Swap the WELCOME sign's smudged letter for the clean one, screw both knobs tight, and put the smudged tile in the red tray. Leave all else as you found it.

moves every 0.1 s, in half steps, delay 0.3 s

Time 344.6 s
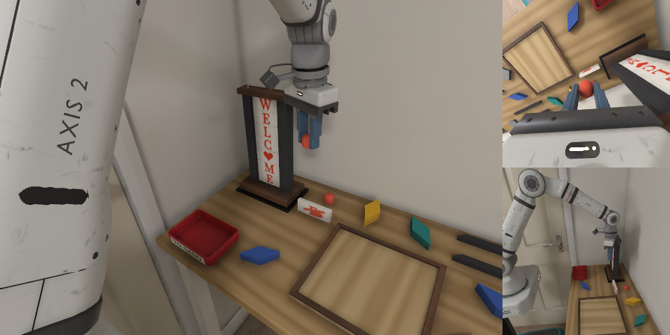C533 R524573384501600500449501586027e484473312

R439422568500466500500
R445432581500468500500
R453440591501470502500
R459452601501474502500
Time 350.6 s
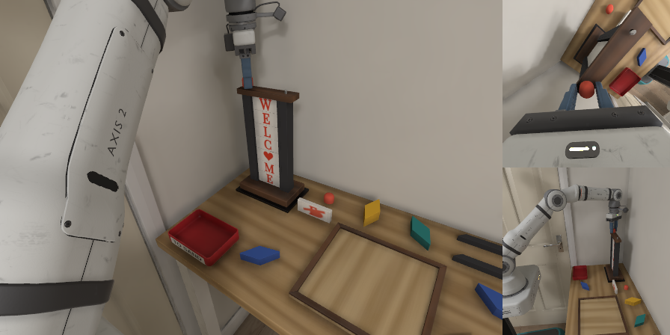C533 R495554429500600499507499400035e474492339

R499498498500380500500
R500498500500380500500
R500500500500380500500
R500500500500380500500
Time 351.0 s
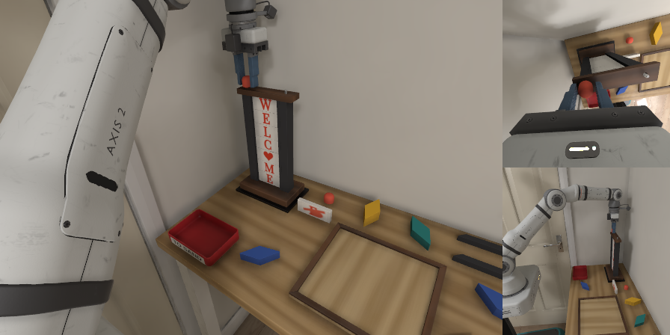C533 R495554429500600499570499428035e474491338

R500500500500378500500
R500498500500378500500
R500500500500380500500
R499500498500380500500
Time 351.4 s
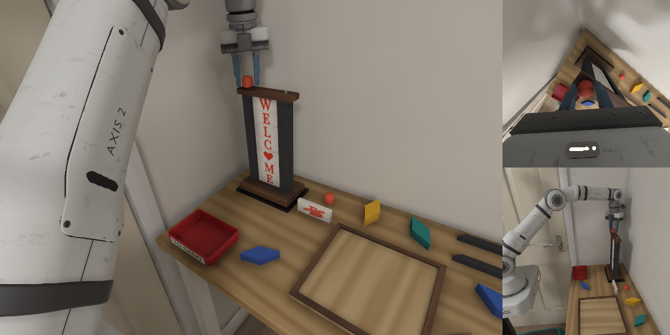C533 R495553429500600500599500515035e474491338

R499500498500380500500
R500500500500380500500
R500500500500380500500
R500500500500380500500
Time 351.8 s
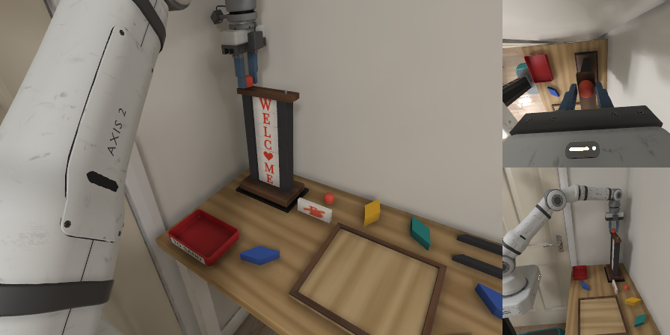C533 R495553428500600499554501584035e474492338

R500498500500380500500
R500498500500380500500
R500500500501380502500
R499500498501386502465
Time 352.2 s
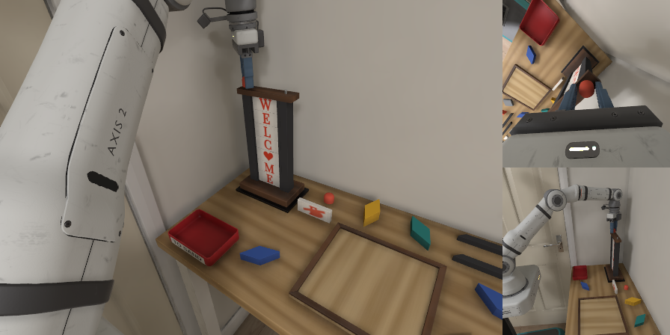C533 R495554428500600499474501596035e474492338

R499500498502426499500
R500498500502470499500
hold
hold
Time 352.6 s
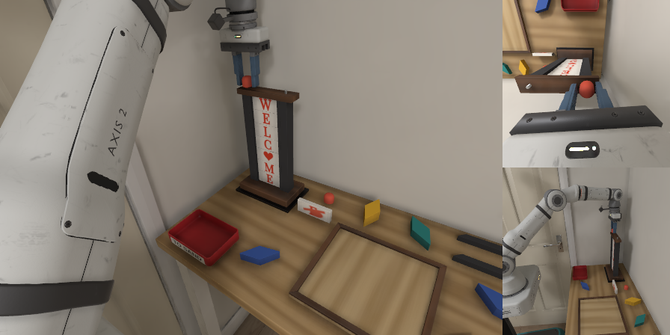C533 R495554428500600499412501548030e474492338

hold
R502498499500546500500
R502498499500594500500
R502498499500618500500
R502498499500622500500
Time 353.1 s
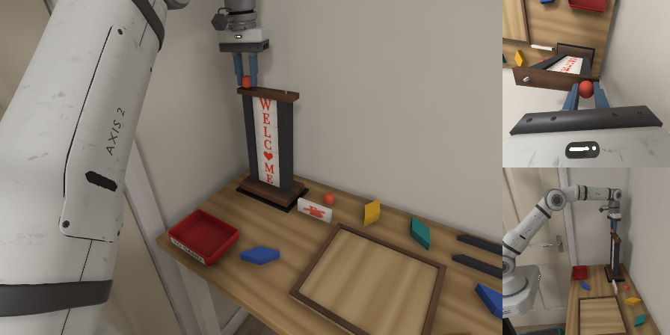C533 R495554429500600500410501543026e474491338

R502498499500622500500
R502498499500622500500
R502498499500622500500
R502498499500622500500
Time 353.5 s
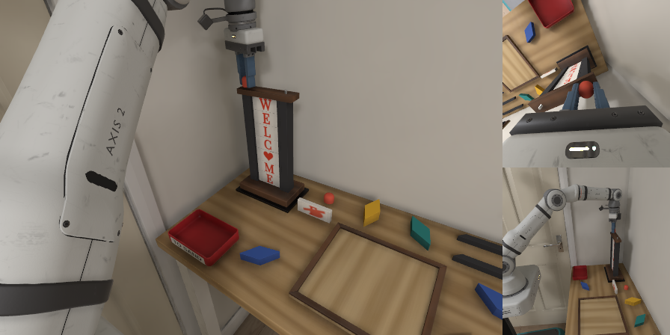C533 R495554429501600499450501587026e474492338

R501498497500620500500
R501498497500620500500
R501498497500620500500
R501498497500620500500
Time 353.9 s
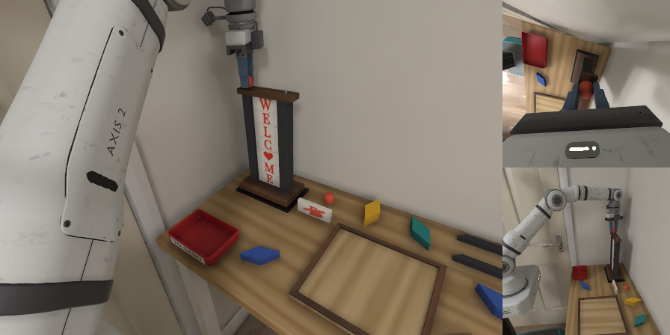C533 R495554429500600499542501591026e474492338

R501498497500620500500
R501498497500620500500
R501498497500620500500
R501498497500620500500
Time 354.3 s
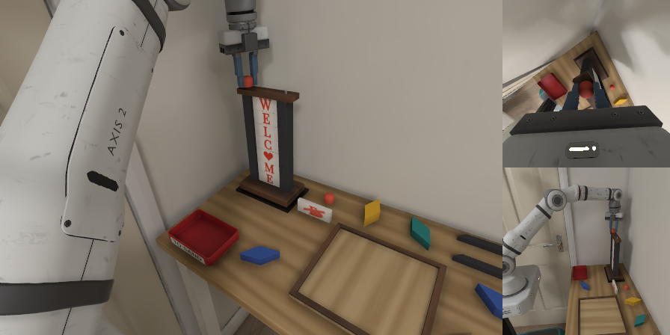C533 R495554429500600499595500530026e474492338

R501498497500622500500
R501498497499620498500
R499498498498608501500
R499498498498594501500
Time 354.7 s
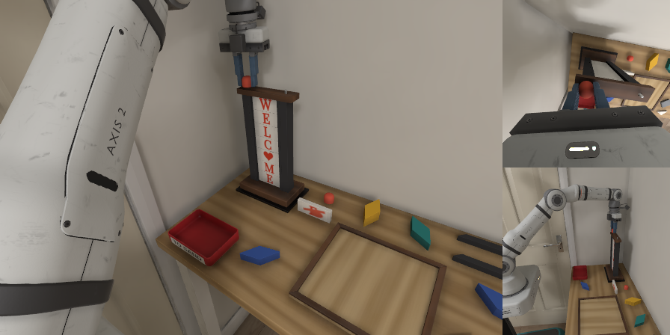C533 R495554429500600500591500459026e474491338

R499498498500572500500
R499498498500550500510
R499498498500526500509
hold
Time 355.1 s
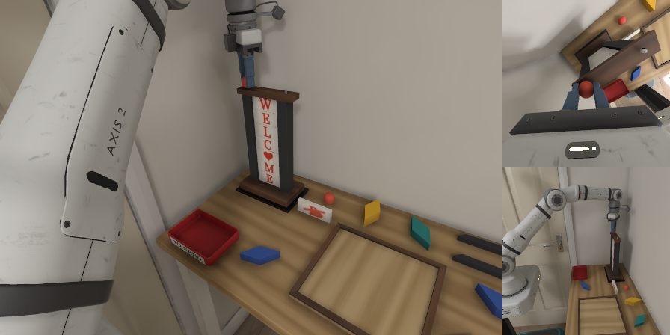C533 R495554429500600500528500404026e474491338

hold
hold
hold
R500500500500454500500
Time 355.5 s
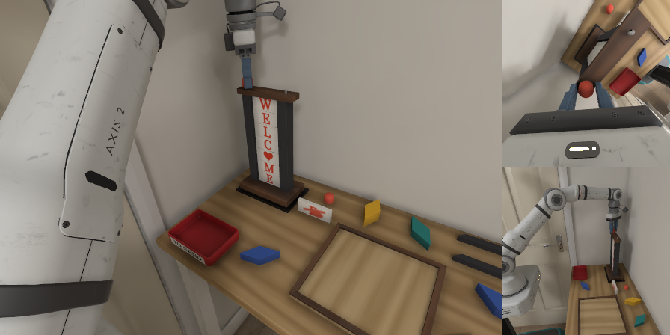C533 R495554429500600500505500400035e474491338

R500500500500406500500
R500500500500382500500
R499500498499380498500
R499500498499380498500
R499500498500380500500
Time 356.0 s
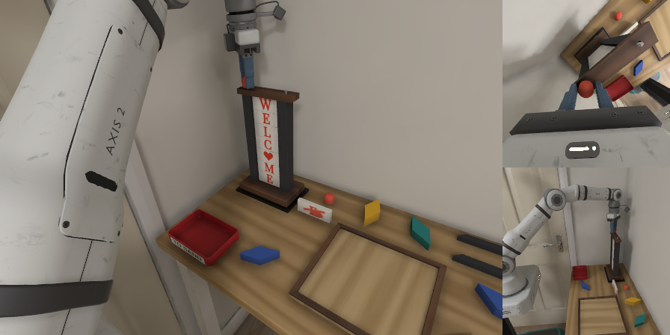C533 R495554429500600500525500403035e474491338

R500500500500380500500
R500500500500380500500
R500498500500378500500
R500498500500378500500
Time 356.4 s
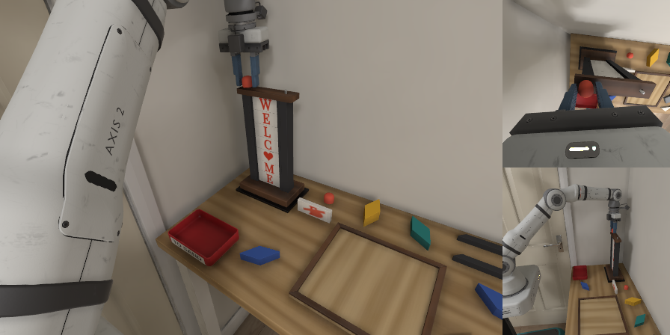C533 R495554428501600500589499454035e474491338

R500500500500380500500
R500500500500380500500
R500500500500380500500
R499498498500380500500
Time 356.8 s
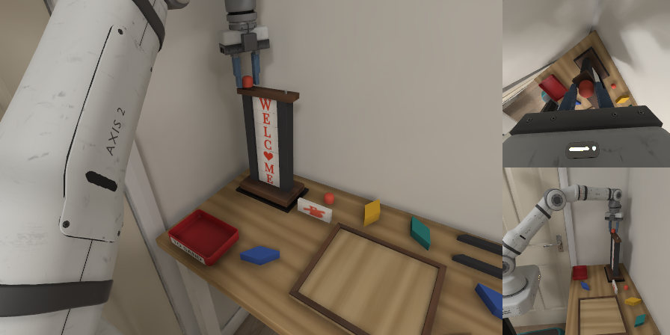C533 R495554429500600500589500545035e474491338

R499500498500380500500
R499500498502380499500
R500500500502380499500
R500498500500380500500
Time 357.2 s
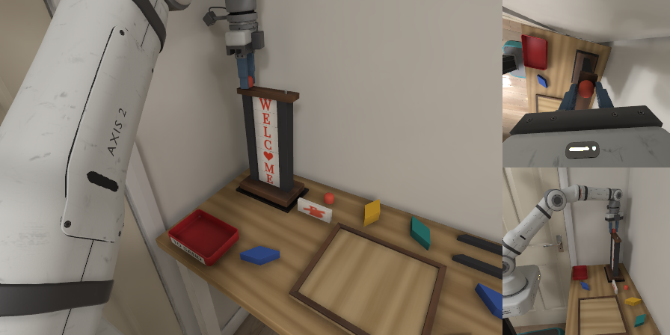C533 R495554429500600499526501597035e474492338

R500498500500380500500
R500500500500386500465
R500498500500426500500
R500498500500470500500
